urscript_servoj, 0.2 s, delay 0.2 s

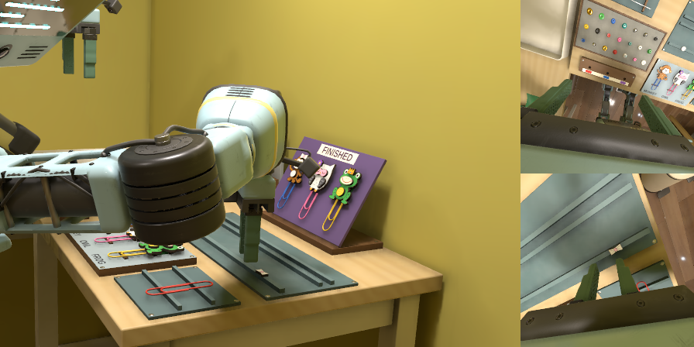R joints 145 63 -94 108 -79 98 -111, 499 -337 33, 0 0 -100, -40 -92 0, 29. L joints 168 38 -84 96 128 -115 68, 425 193 264, 0 0 -100, 0 -100 0, 110. Torso joints 236. Base. Camera -38 -1115 346, 57 80 -20, 82 -57 5
servoj([2.5260, 1.0918, -1.6489, 1.8801, -1.3761, 1.7083, -1.9336]) # right
rq_move(187) # right
servoj([2.9302, 0.6695, -1.4657, 1.6769, 2.2365, -2.0089, 1.1938]) # left
rq_move(0) # left
set_torso([0.236])
set_base([0.000, 0.000, 0.0000])

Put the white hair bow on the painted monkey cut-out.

servoj([2.5214, 1.1039, -1.6780, 1.8114, -1.4025, 1.6912, -2.2936]) # right
servoj([2.9274, 0.6706, -1.4669, 1.6798, 2.2353, -2.0064, 1.1938]) # left
set_torso([0.237])
set_base([0.000, 0.000, 0.0001])
